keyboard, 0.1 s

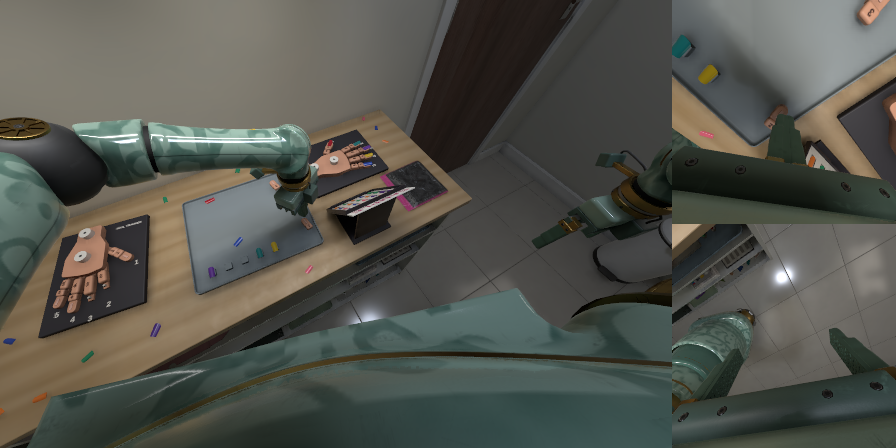R 476 417 206, 0 100 0, 98 0 21, 110. L -87 494 318, 0 100 0, 44 0 90, 0. Base. Camera 549, 0 87 49, 100 0 0

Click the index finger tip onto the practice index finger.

-
